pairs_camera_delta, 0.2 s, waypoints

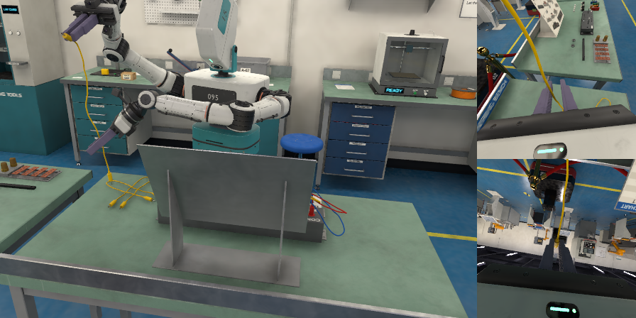R -461 -341 1063, -23 69 -69, 97 14 -18, 12. L -489 -34 1292, -77 61 16, -13 -39 91, 20. Base. Camera 725, 3 -92 -39

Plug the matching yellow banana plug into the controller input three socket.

R: position x=+0 y=+0 z=+0 rotation rx=+0.8 ry=+0.2 rz=-0.1 grip=-12 | L: position x=+2 y=+48 z=+21 rotation rx=+0.2 ry=-0.7 rz=-0.1 grip=+18 | base forward=+0 left=+0 turn_left=+0.0
